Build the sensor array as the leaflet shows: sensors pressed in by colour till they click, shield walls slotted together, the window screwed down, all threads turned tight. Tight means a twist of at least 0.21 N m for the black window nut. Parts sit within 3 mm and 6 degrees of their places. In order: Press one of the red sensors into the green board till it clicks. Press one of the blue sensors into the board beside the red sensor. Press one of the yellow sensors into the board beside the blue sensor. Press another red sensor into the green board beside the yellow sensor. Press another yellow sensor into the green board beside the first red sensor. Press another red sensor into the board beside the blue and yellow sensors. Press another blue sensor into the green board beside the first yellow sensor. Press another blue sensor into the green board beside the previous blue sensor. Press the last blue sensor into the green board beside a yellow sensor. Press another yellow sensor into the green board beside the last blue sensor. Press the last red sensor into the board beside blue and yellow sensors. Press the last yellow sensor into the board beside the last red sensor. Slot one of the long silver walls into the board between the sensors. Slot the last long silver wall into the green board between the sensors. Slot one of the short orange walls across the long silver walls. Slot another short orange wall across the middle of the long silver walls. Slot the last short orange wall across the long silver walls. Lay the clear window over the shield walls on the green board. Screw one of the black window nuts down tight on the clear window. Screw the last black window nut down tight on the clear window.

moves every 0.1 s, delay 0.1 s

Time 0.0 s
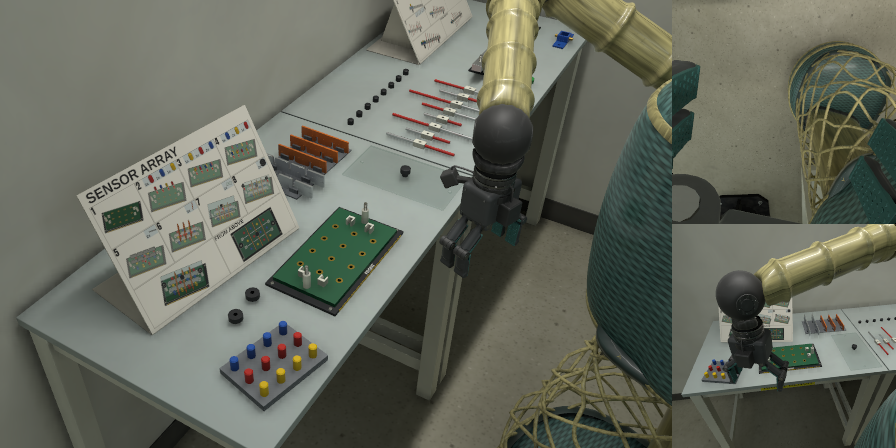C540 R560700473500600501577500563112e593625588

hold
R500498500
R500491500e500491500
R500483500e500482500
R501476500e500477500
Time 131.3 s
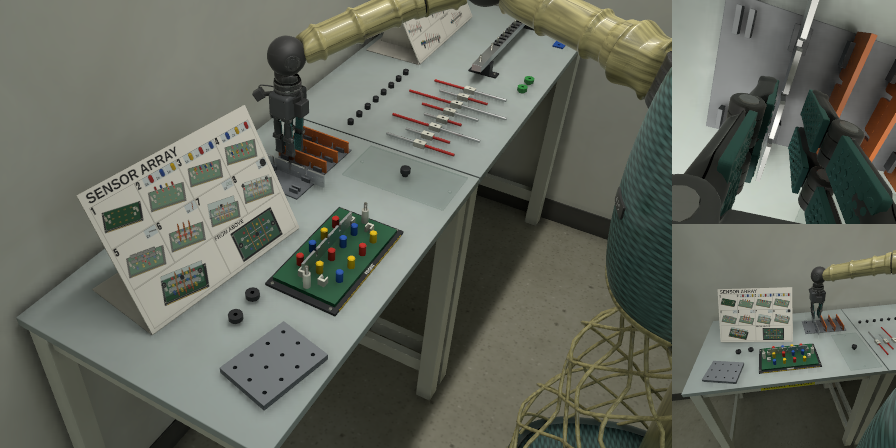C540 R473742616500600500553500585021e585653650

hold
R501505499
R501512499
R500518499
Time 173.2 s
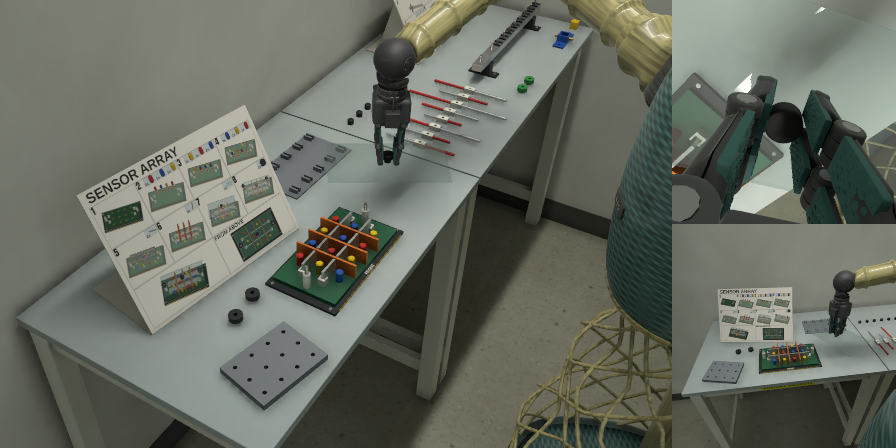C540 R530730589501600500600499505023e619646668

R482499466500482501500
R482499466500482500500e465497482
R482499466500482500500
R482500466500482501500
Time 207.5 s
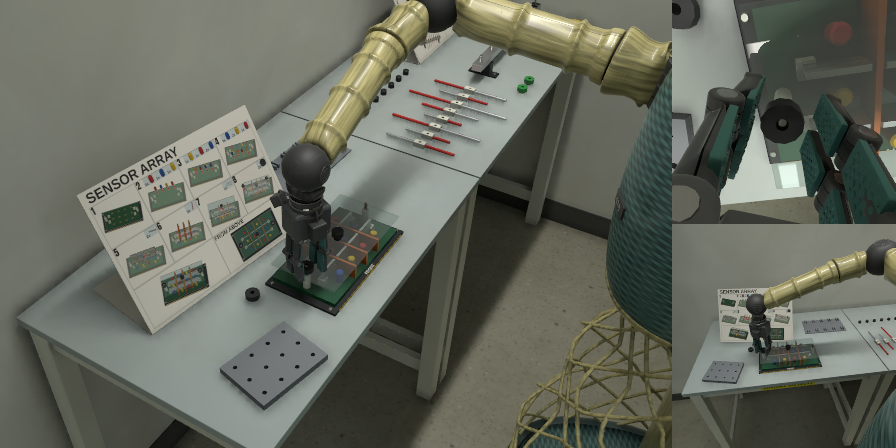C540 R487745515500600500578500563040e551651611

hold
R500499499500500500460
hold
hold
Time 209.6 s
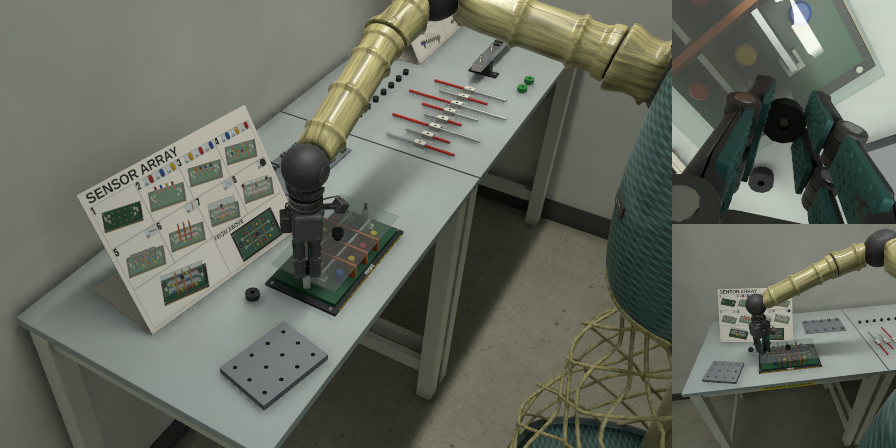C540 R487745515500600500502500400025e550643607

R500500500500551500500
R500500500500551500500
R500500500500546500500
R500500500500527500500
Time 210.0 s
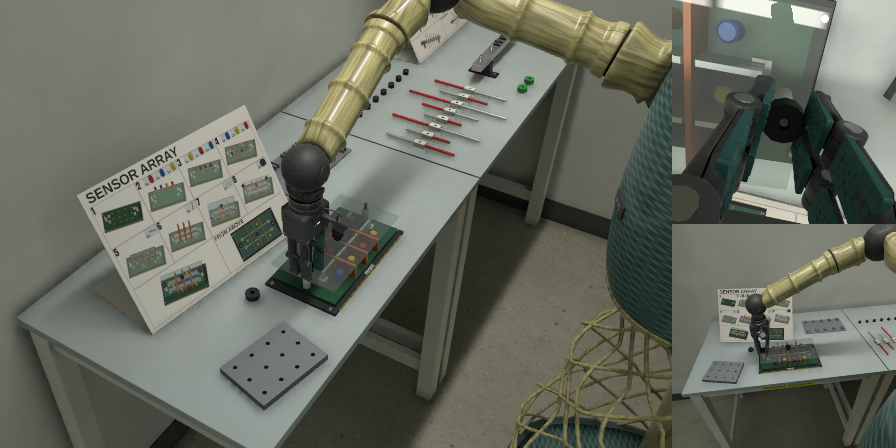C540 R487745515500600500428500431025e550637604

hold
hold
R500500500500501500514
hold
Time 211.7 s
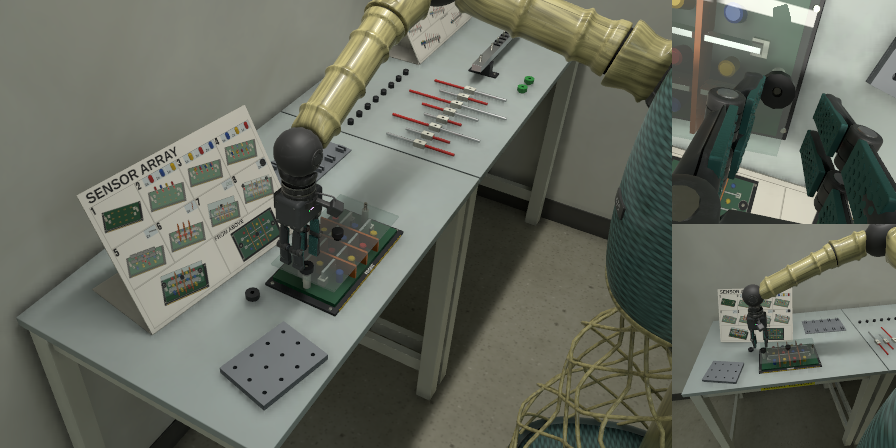C540 R483737514500600500447500415043e550634604

R492503498500481500500
R491503498500481500500
R491504499500481501500
R492503499500481501500
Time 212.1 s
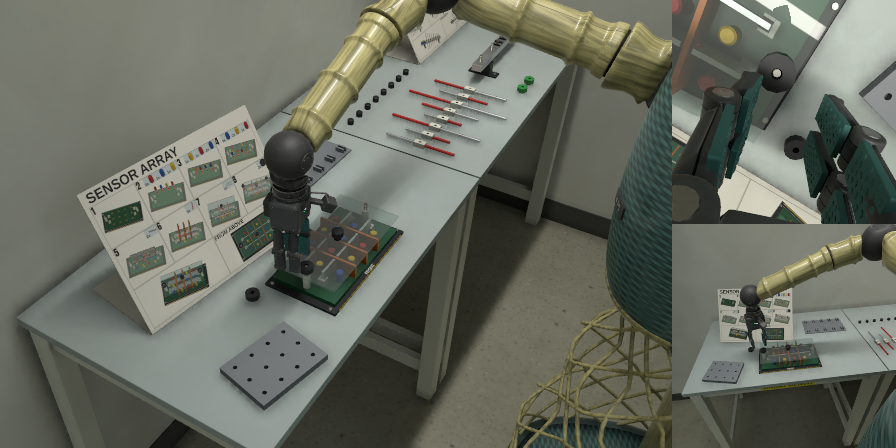C540 R479738513501600500477500403043e548638602

R492503498500481500500
R492504498500481500500
R492505498500481501500
R492504498500481501500
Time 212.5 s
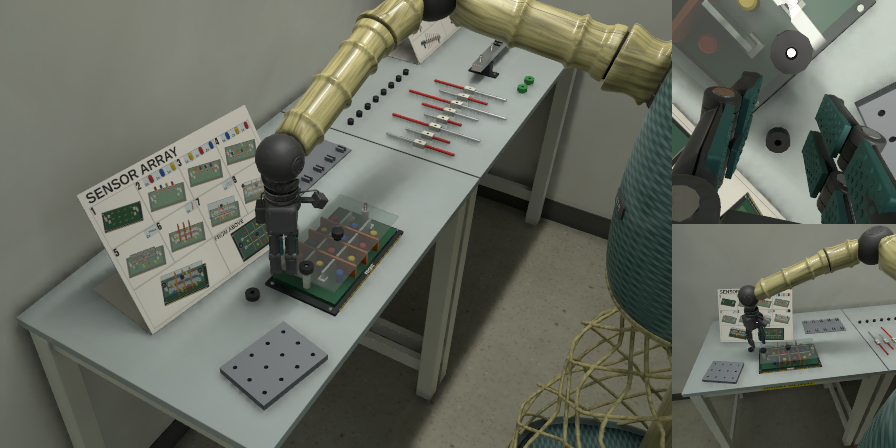C540 R475740513500600500506500400043e547642601

R492504498500482500500
R492504498500482500500
R492505498500481500500
R492504499500481501500
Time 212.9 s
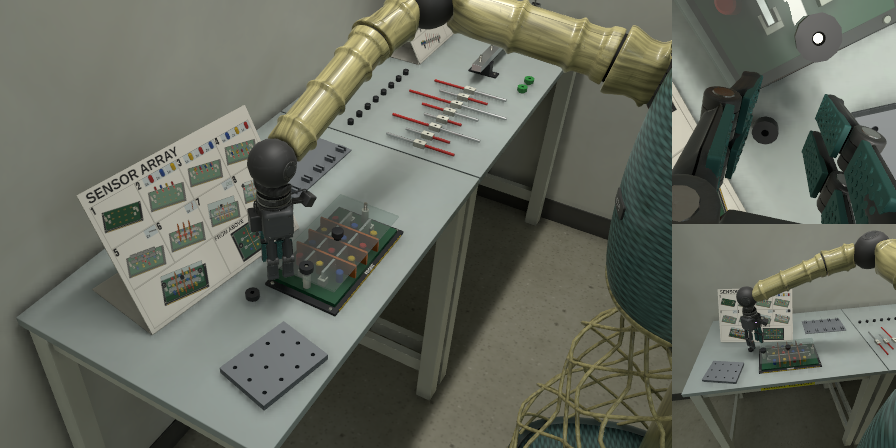C540 R472742512500600500534499406043e545645599

R492504498500481501500
R492504498501481500500
R492505498501481500500
R492505498500481501500
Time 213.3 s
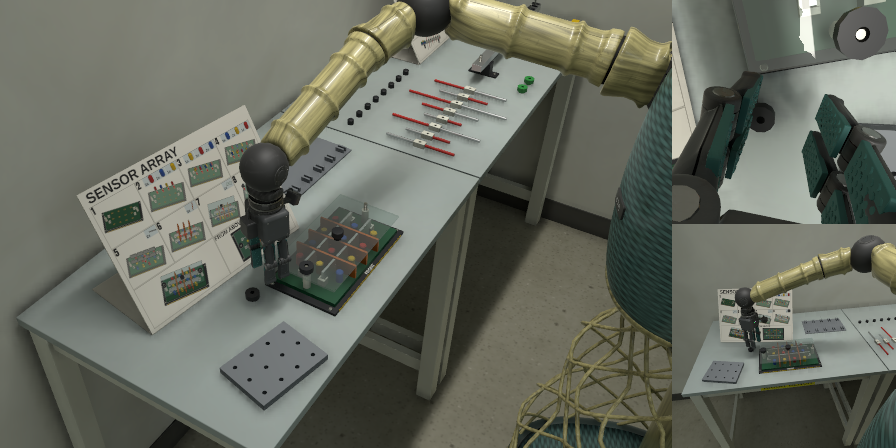C540 R468744512501600500560500420043e544648596

R492504499500482501500
R493504499500481500500
R492504498500481500500
R492504498500481500500
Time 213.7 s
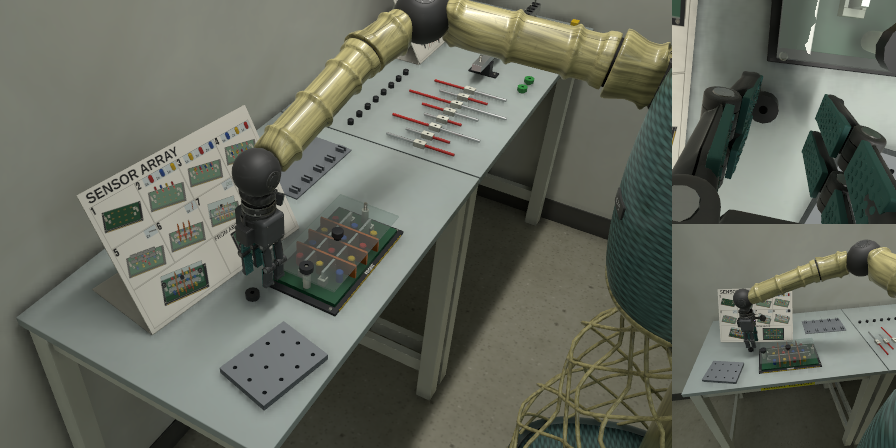C540 R465746511500600500580500440043e543651594

R492504498500481500500
R492504498500481501500
R493504498500483501500
R494504499500485500500
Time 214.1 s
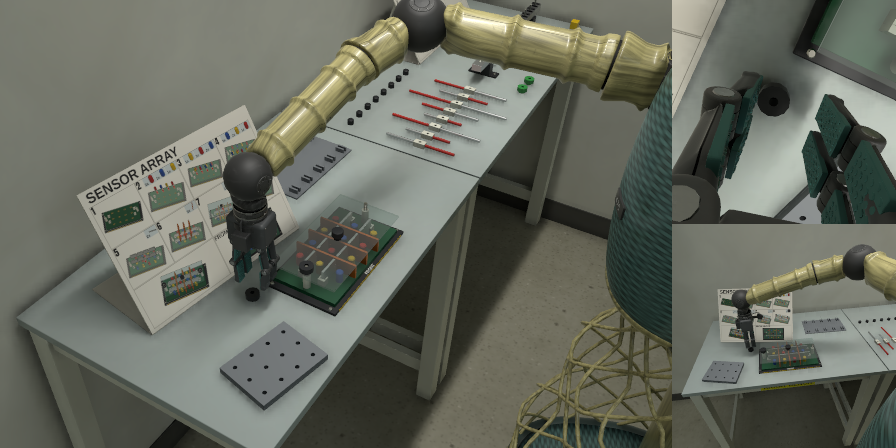C540 R461748510500600500594500466043e542654592

R496503500500490500500
R499501500
hold
hold
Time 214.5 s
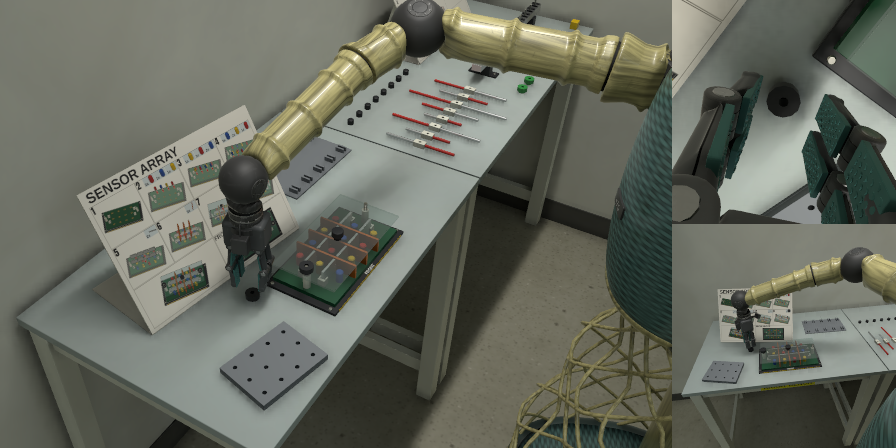C540 R460749510500600500597500477043e541655591

R500505499
R500512499
R500518499
R500520500
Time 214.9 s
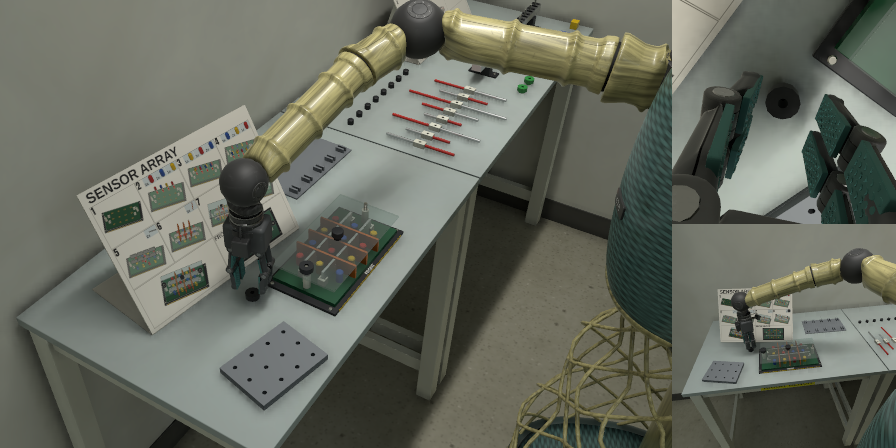C540 R460751510500600500597500477043e541656591

R501519500
R501515499
R500507499
hold
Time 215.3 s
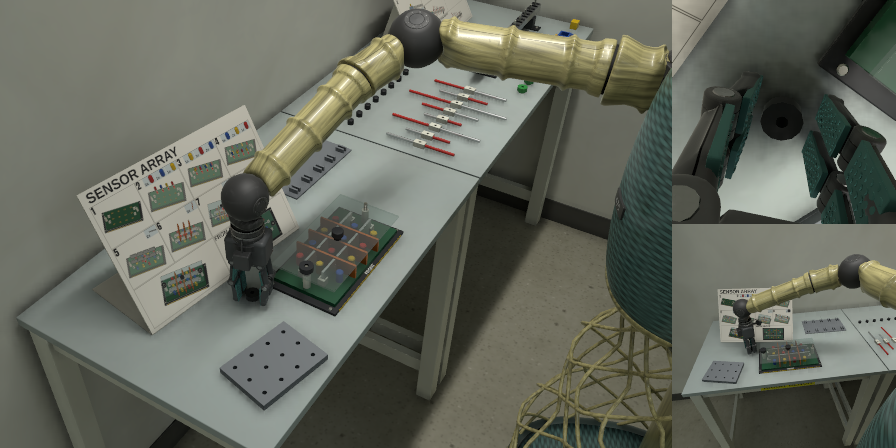C540 R460759510500600500597500477043e540661590

hold
R501499500500501500460
R500500500500501500460
R500500500500500500460
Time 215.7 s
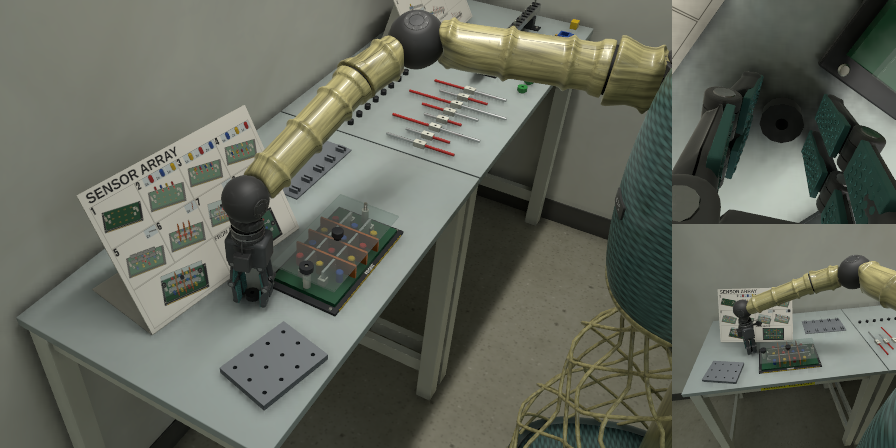C540 R460759510500600500597500476027e541661590

R500500499500499500473
hold
hold
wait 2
R500491500
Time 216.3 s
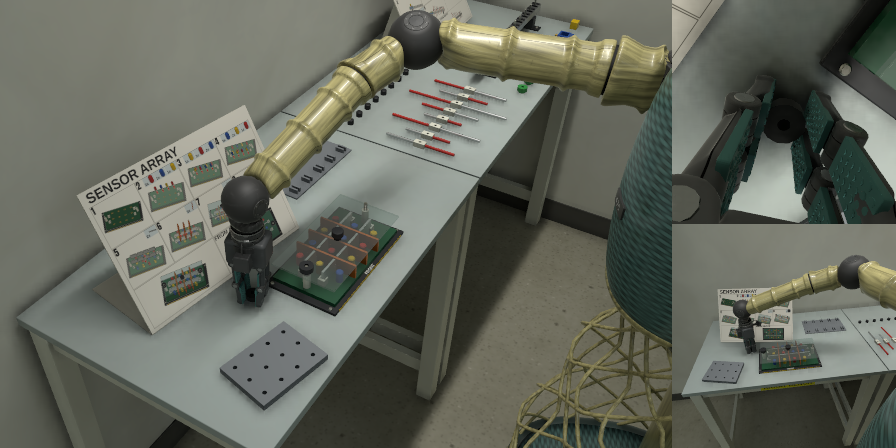C540 R460759510500600500597500477025e540661590

R500483500e503494506
R501474500500496500500
R502472501500491500500
R502470502500486500500
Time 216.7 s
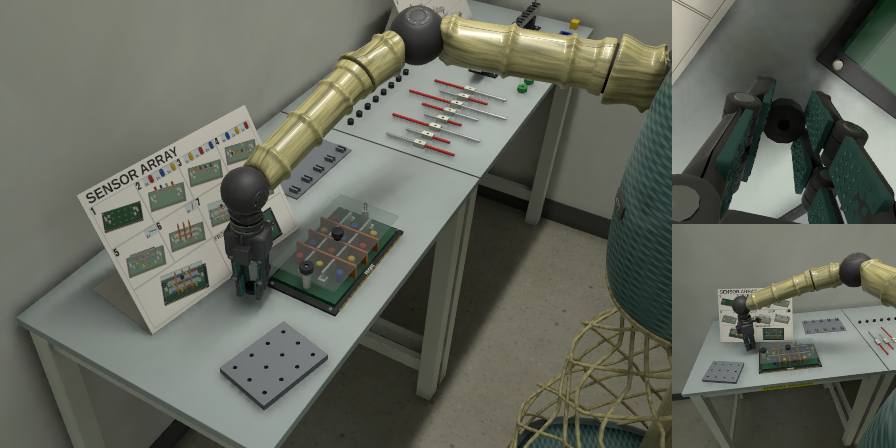C540 R460751510500600500598500481025e541656592

R504473504500483500500
R507475507500482500500
R510478509501481499500
R513481512501481499500
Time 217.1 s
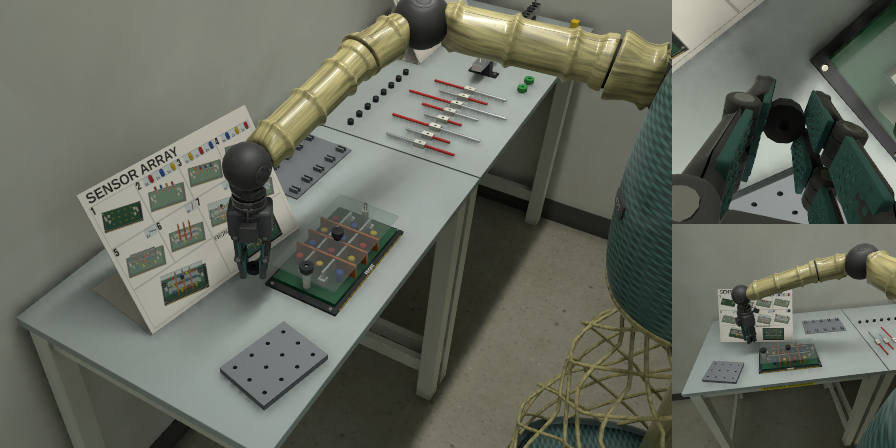C540 R462741512499600500600501503025e543652596

R515485515500482500500
R517490517500482500500
R518492518500482500500
R518496518500482499500
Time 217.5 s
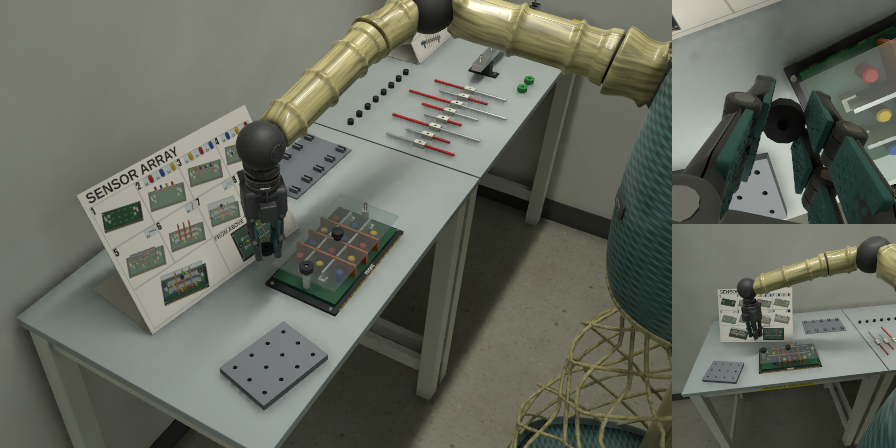C540 R469734519499600500594501534025e549647607

R519499518500481499500
R519500518500481499500
R519500519500482500500
R519500519500482500500
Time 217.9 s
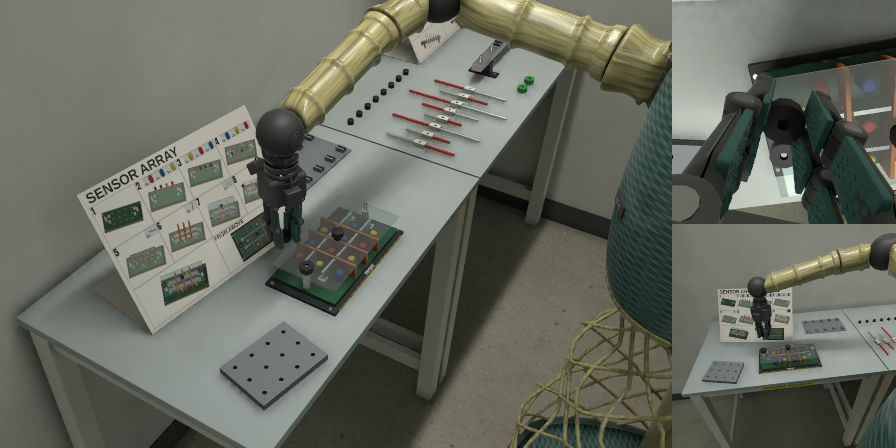C540 R476733526500600500583500556025e553646614

R519499519500482499500
R519499518501482499500
R519500518501482500500
R519500518500482500500
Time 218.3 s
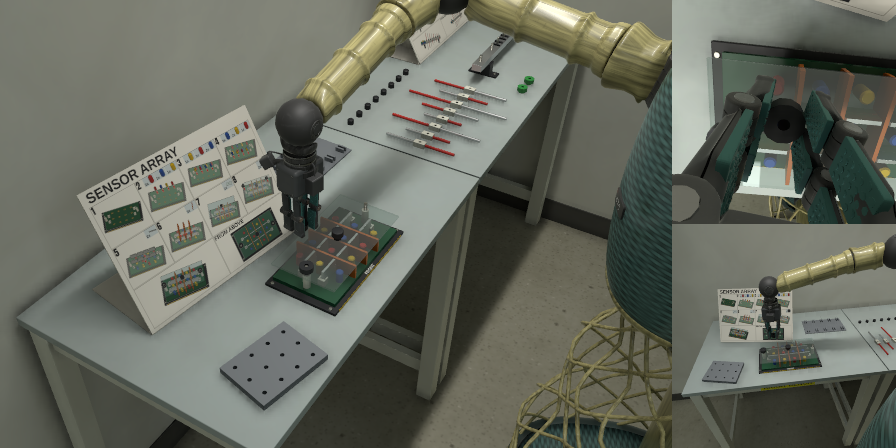C540 R486733535500600500562500579025e562646626

R519499519500482500500e518503523
R519499519500481500500
R519500519500481499500
R519499518501482499500
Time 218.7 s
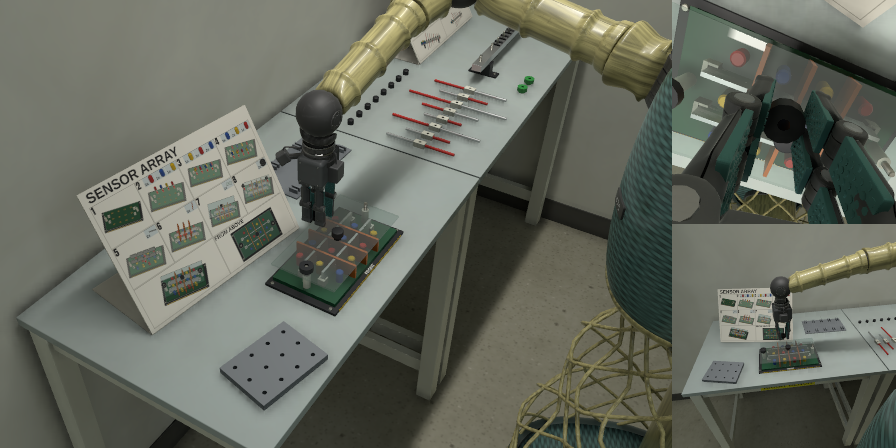C540 R493733543499600500540501592025e568646633

R519499518501482500500
R519500519500482500500
R520500519500482499500
R519500519500482499500
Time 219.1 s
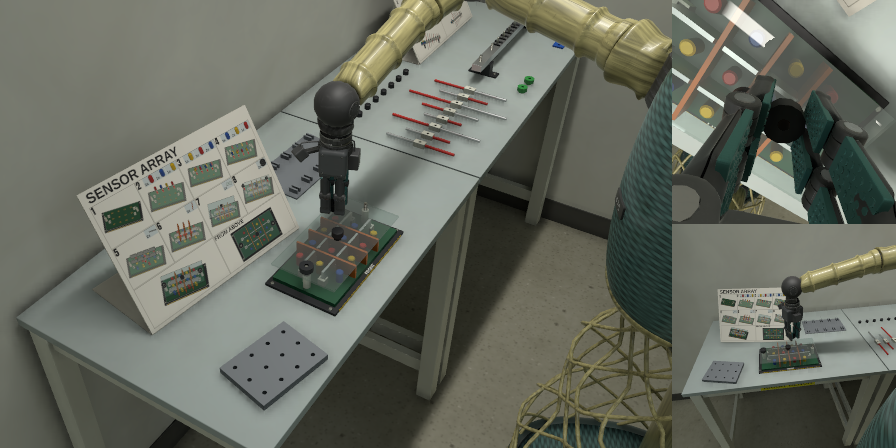C540 R502733552499600500510500599025e578646644

R519500518500482500500
R519500518500482500500
R519501518501482500500e520504516
R519504518501481500500e520507516
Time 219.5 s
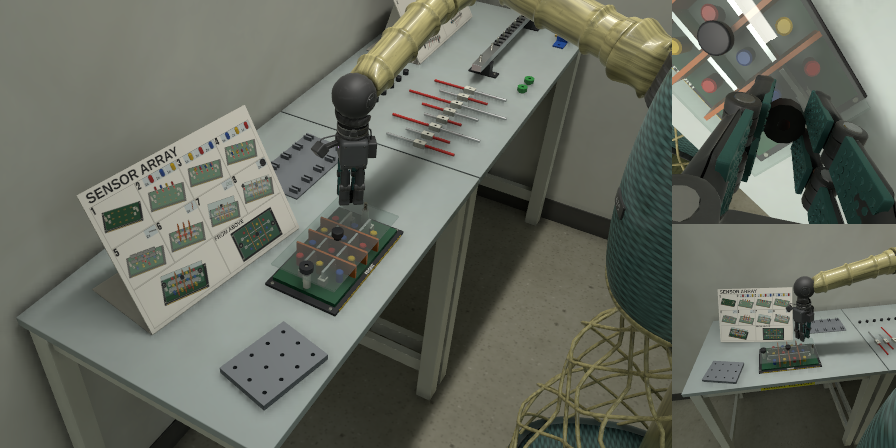C540 R510733559500600499486500599025e585646650

R517507517500482500500
R512509512500485499500
R508511507500489499500
R503507502501494500500
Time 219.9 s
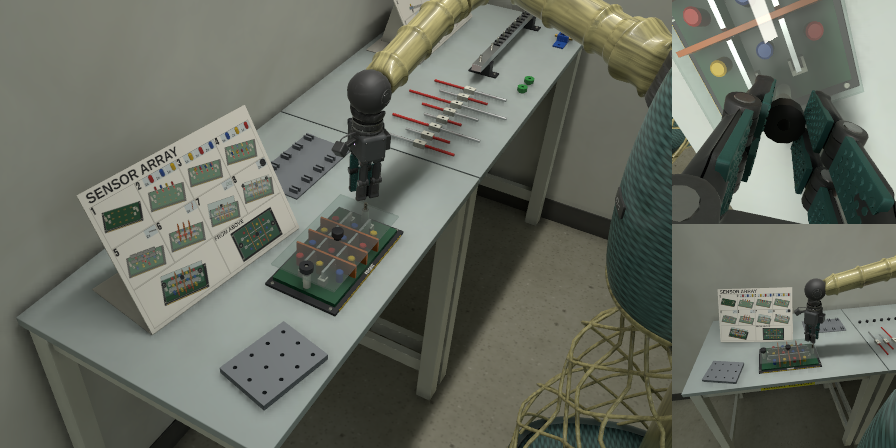C540 R517736566500600500461500592025e593649655

R501502500
hold
hold
hold
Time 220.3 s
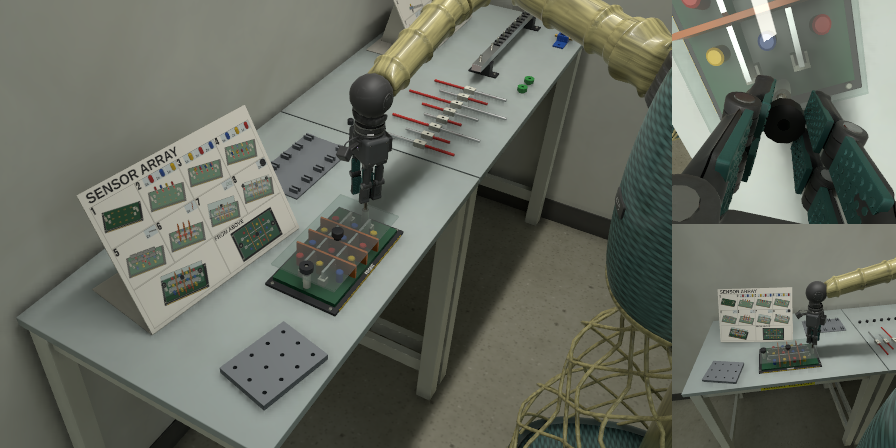C540 R518738567500600500456500590025e593650656

hold
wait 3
R501505500
R501509500
R501509499
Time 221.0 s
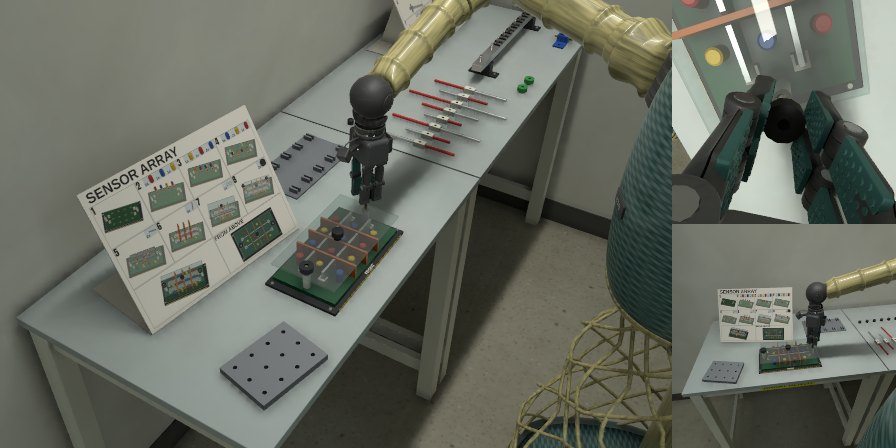C540 R518740567500600500456500590025e593650656

R500507499
R500506499
R500505500
hold
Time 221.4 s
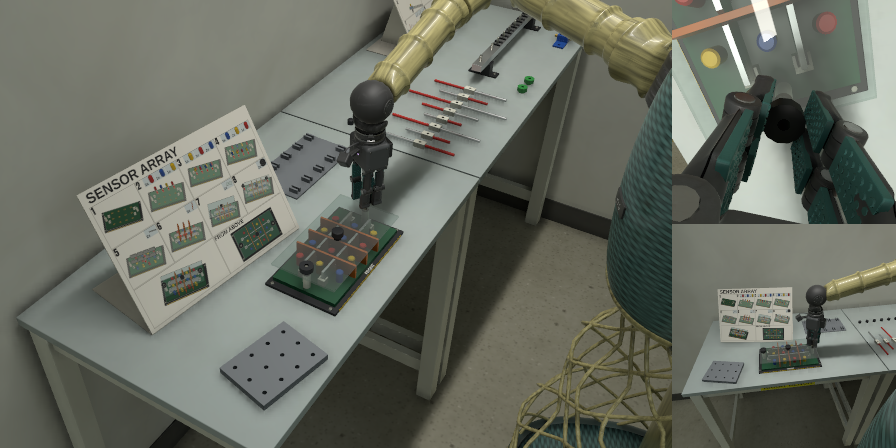C540 R518741567500600500456499590025e593651656

hold
R501500500
R501491500
R501487500500500500500
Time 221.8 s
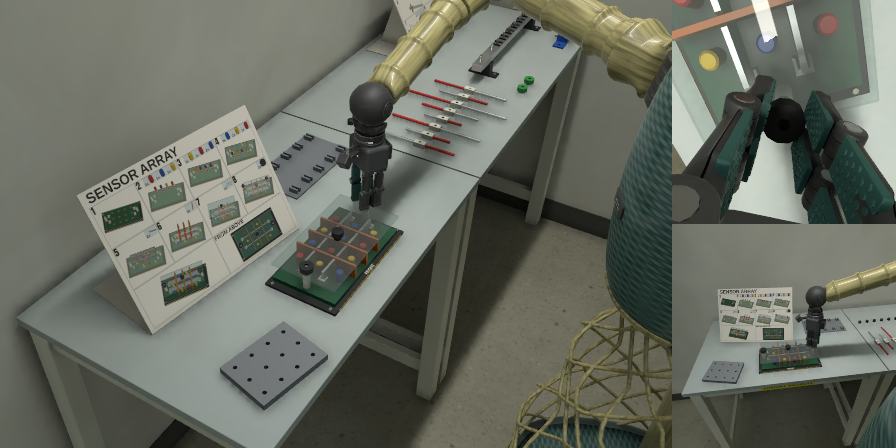C540 R518741567500600500456500590025e593651656

R500488500
hold
hold
hold
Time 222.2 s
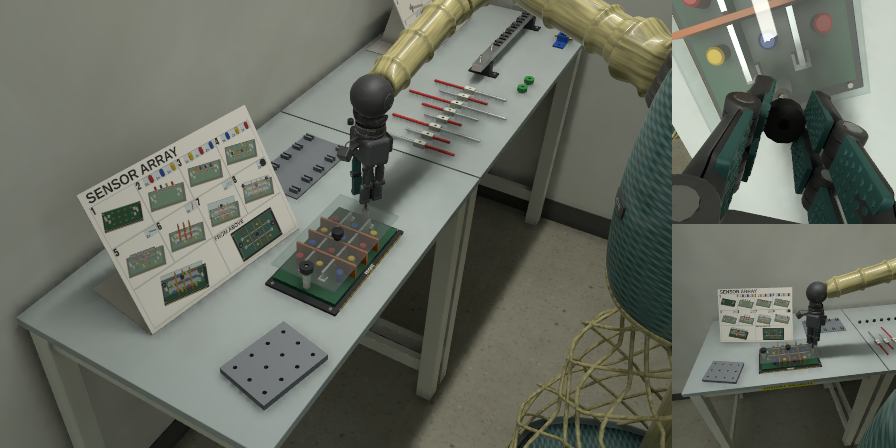C540 R518738567500600500456500590025e593649656

R501499499
hold
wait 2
R499500499
hold
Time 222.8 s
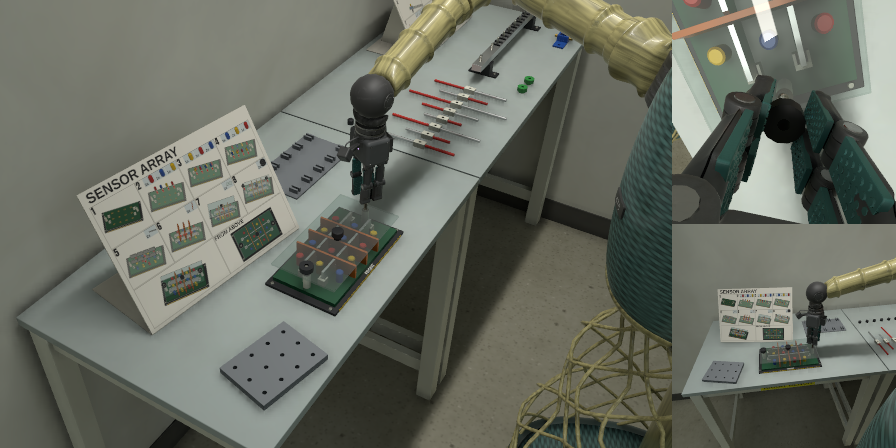C540 R518738567500600500456500590025e593649656

hold
hold
hold
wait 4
R501503500
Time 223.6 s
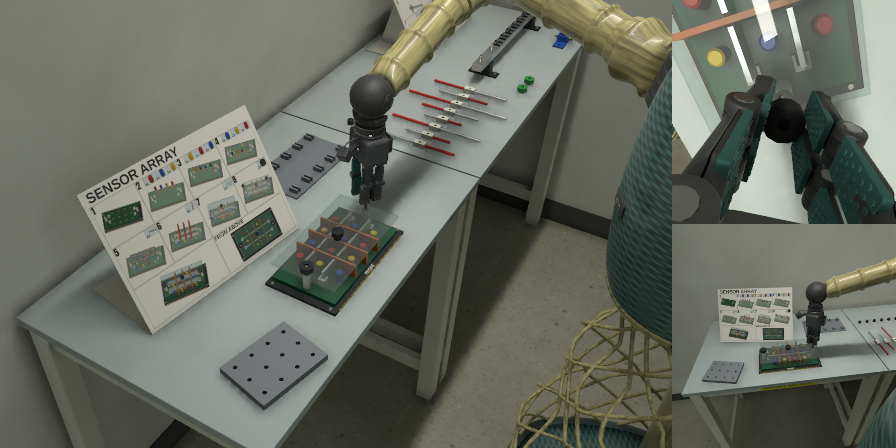C540 R518738567500600500456500590025e593649656

R501508500
R500509499
R500507499
R500505499
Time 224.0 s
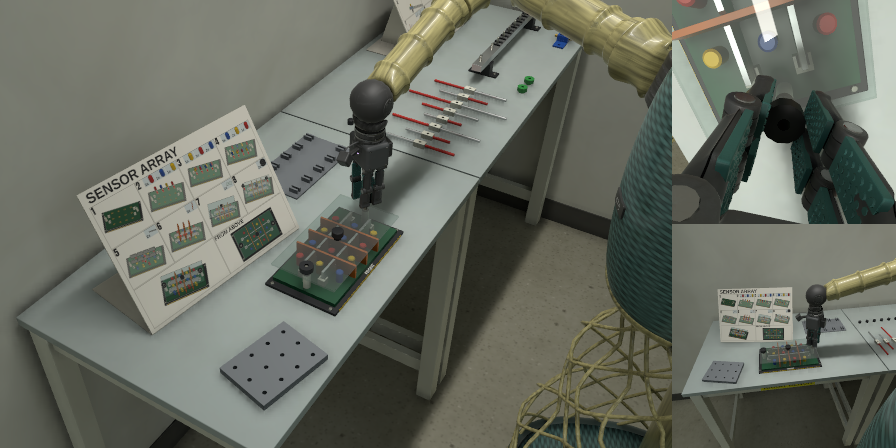C540 R518742567500600500456500590025e592651656

R500504500
hold
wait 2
R500501499
R500504499
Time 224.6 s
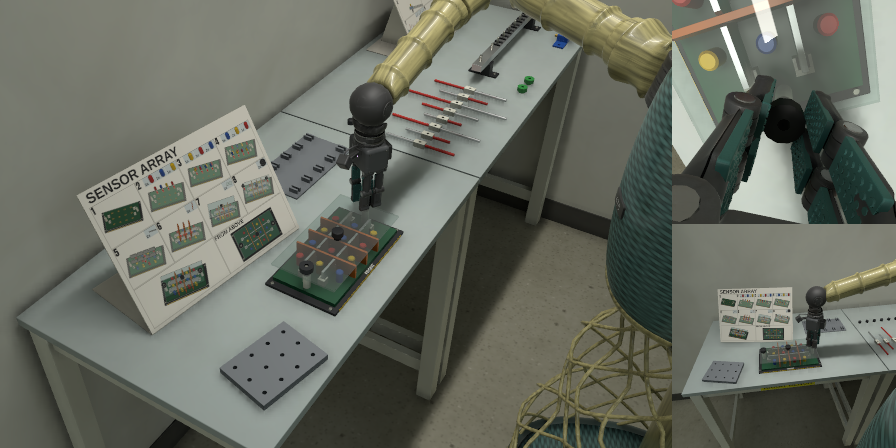C540 R518743567500600500456500590025e592651655

R500505500
R500504500500504500500e500505500
R501502500500522500500e500505500
R501502500500541500500
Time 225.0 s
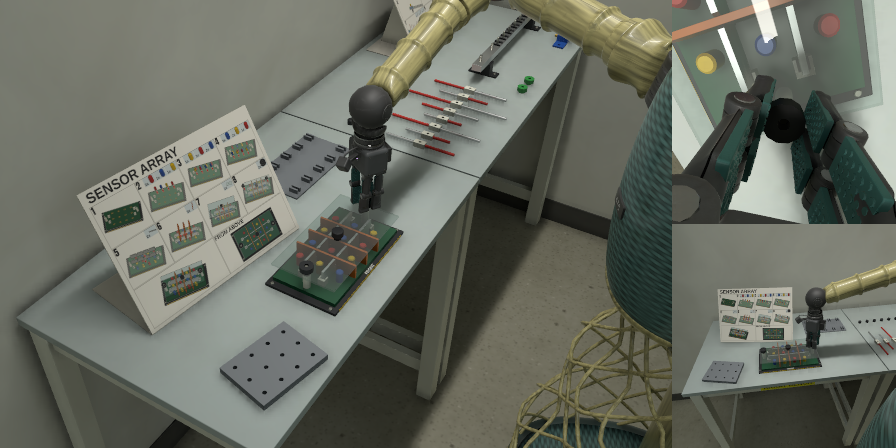C540 R518744567500600500458500591025e592652655

R501502500500550500500
R501502500500552500500e500504500
R501502500499552499500
R501502500499552500500
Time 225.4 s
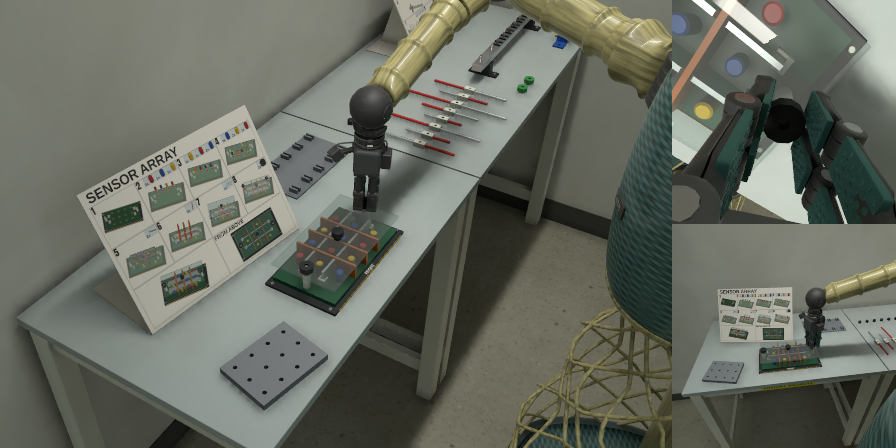C540 R518744567500600500534500594025e592653656

R501502500500552500500e500503500
R501502500500553500500
R501502500499553500500
R500502500499552499500e499503499
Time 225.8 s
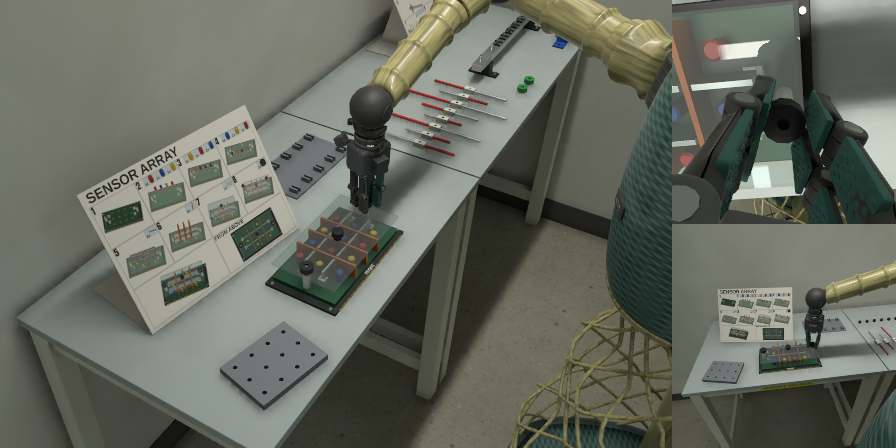C540 R518744567500600500586500552025e592653656

R500502500499552499500
R500502500500552500500
R500502500500553500500e500503500
R500502500500553500500
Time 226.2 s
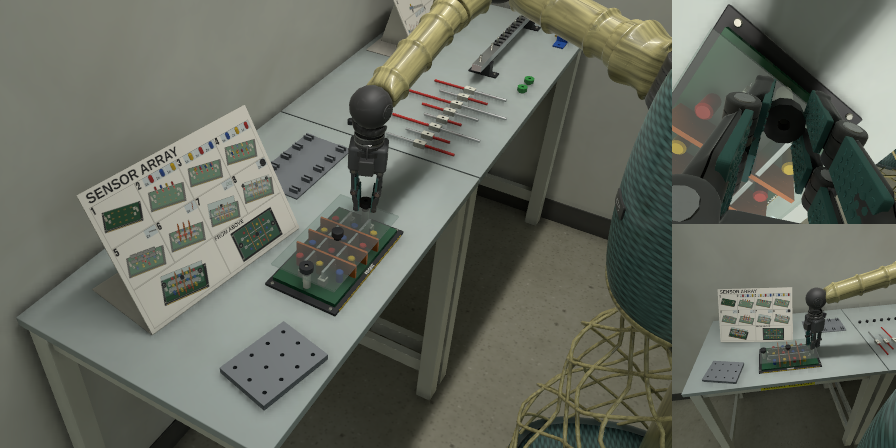C540 R518744567500600500594500467025e592654656

R500502500500552500500
R500502500499552500500e501503501
R500502500499553500500
R500502500499553499500
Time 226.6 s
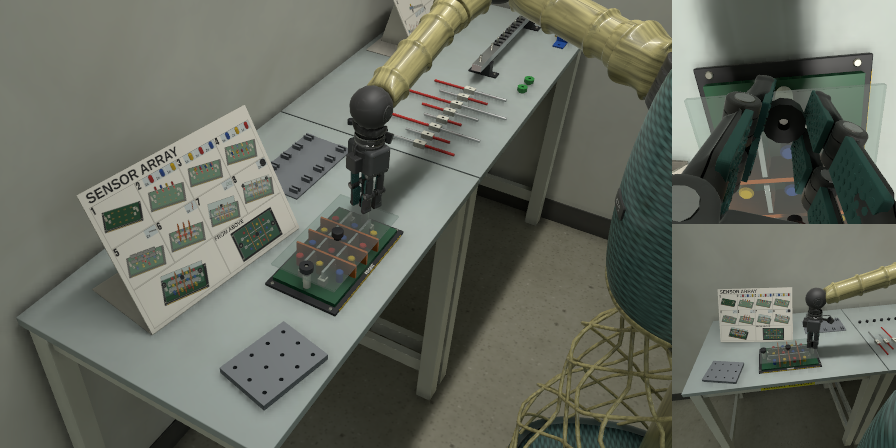C540 R518744567500600500544500410025e592654656

R500502500499552499500e500504500
R500502500499552500500
R500502500500552500500
R500502500499552500500e502504502
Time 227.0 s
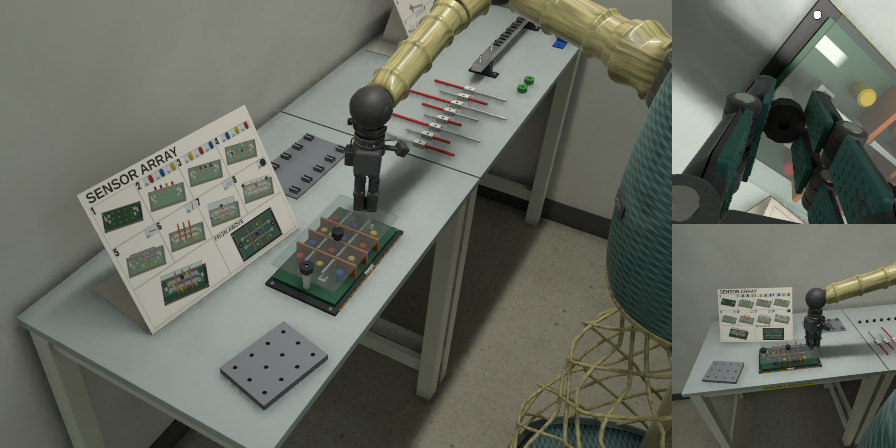C540 R518744567500600500467500405025e592654656

R500502500499553500500
R500502500499553499500
R500502500500552500500e501503501
R500502500500552500500
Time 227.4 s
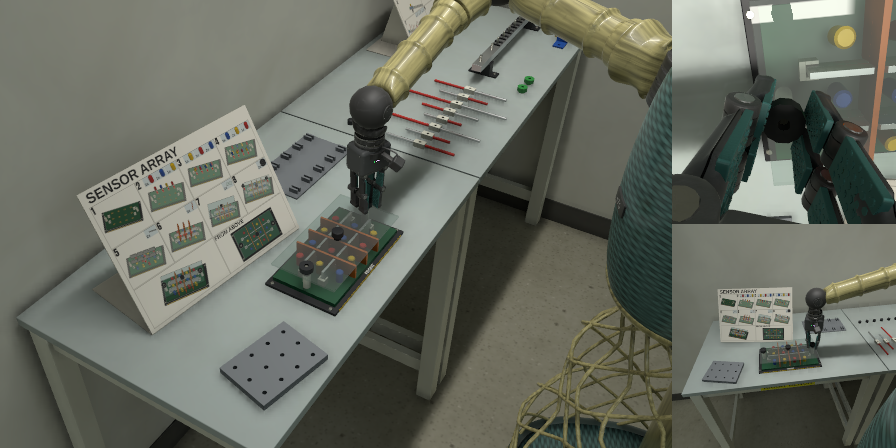C540 R518744567500600500410500456025e593655656

R500501500500552500500
R500501500500537500500
R500501500500516500500
hold
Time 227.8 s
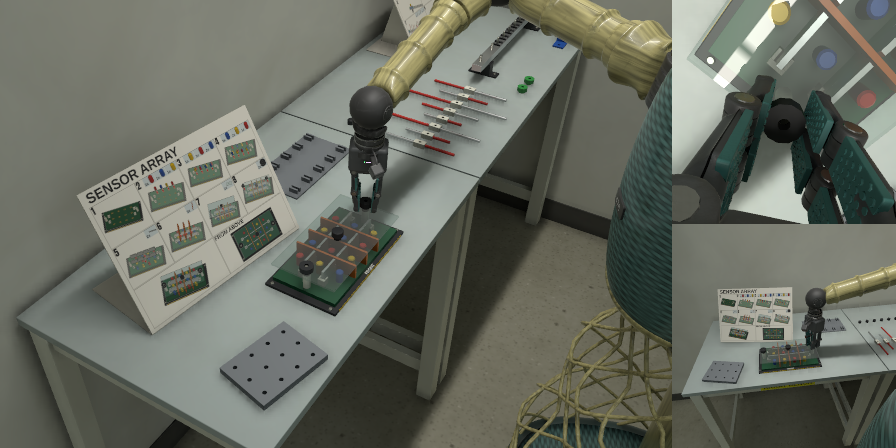C540 R518744567500600500401500514025e592655656

hold
R500501500500500500514
hold
hold
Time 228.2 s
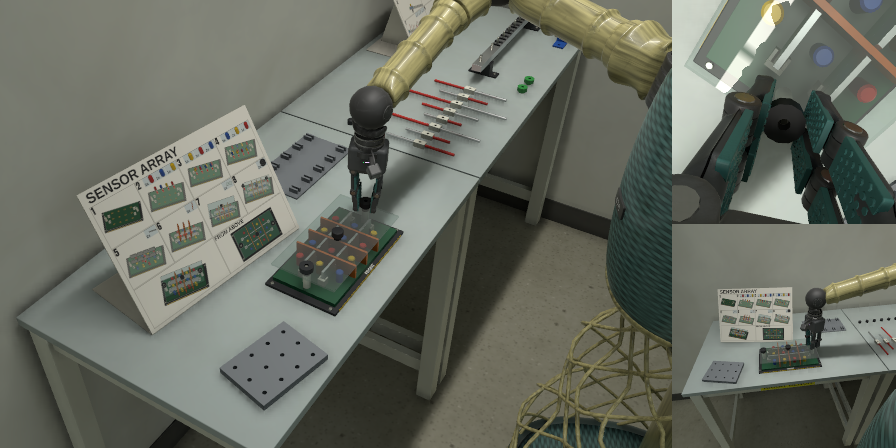C540 R518744567500600500401500517028e592655656

hold
R501500499500493500500
R501500499500474500500e501503501
R500500500500457500500
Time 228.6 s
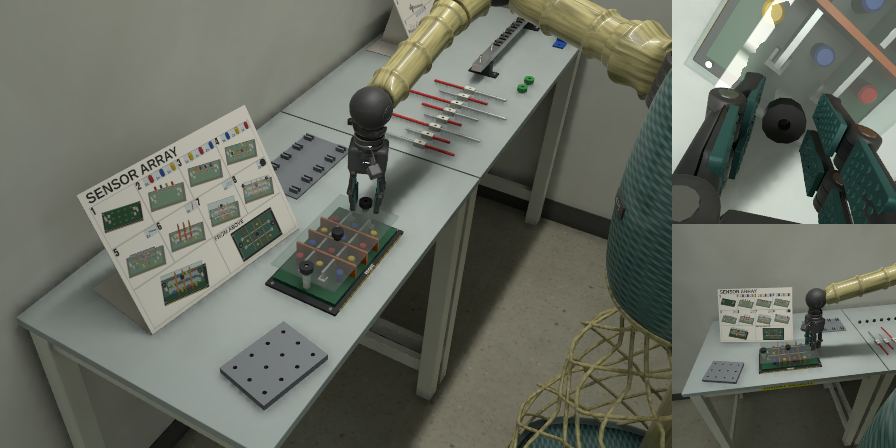C540 R518745567500600500400500508039e593656656

R500500500500450500500
R500499499500448500500e500499500
R500499499500448500500
R500500500500449500500
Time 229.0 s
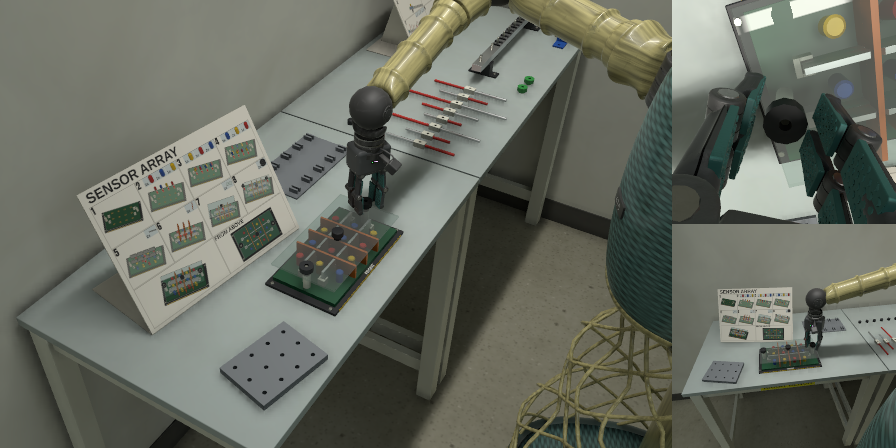C540 R518745567500600500416500446039e593655656

R500500500500449501500e501500501
R500500499500449501500
R500500499500449500500
R500500499501448500500e499501499
